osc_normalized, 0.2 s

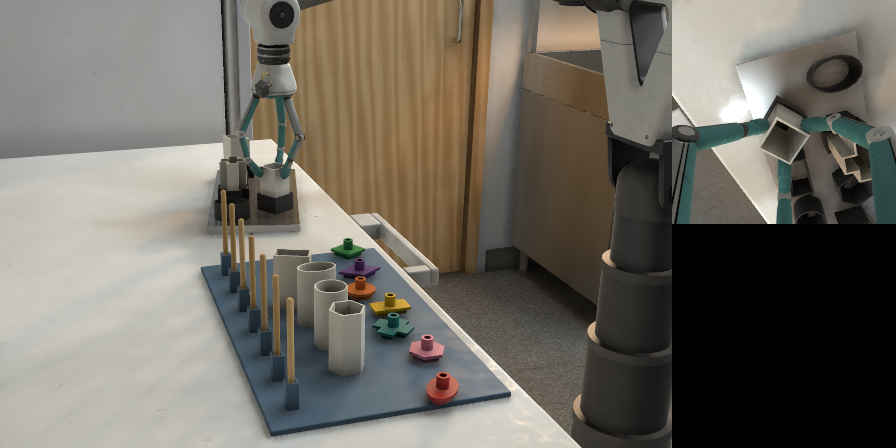R 446 -513 953, 1 -1 -100, 48 -88 2, 40, tips 0 -24 199, 23 14 199, -24 15 199. Base. Camera 903 1022 1425, -33 -88 -34, -94 35 0

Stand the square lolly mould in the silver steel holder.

[-0.006, -0.001, 0.002, 0.000, 0.000, 0.000, 0.69, 0.000, -0.035, 0.007, 0.057, 0.025, 0.017, -0.057, 0.024, 0.015, 0.000, 0.000, 0.000]
